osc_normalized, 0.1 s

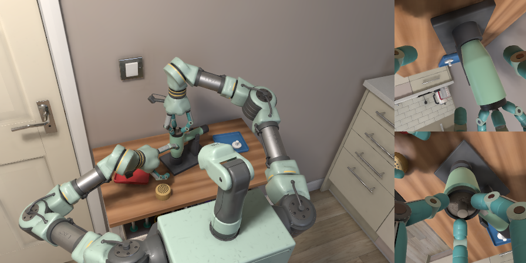R 546 -63 1008, -1 0 -100, 50 -86 0, 31, tips 0 -23 147, 20 12 147, -20 12 146. L 485 2 932, 40 -71 -58, 84 54 -8, 108, tips 0 62 147, 53 -31 147, -54 -30 147. Base. Camera -346 254 1821, 69 -31 -66, -36 -93 6

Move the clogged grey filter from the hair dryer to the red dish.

[0.000, 0.000, 0.000, 0.000, 0.000, 0.000, 0.57, 0.000, 0.000, 0.000, 0.000, 0.000, 0.000, 0.000, 0.000, 0.000, 0.018, -0.018, 0.006, -0.055, -0.053, -0.008, -0.52, 0.000, 0.000, 0.000, 0.000, 0.000, 0.000, 0.000, 0.000, 0.000, 0.000, 0.000, 0.000]
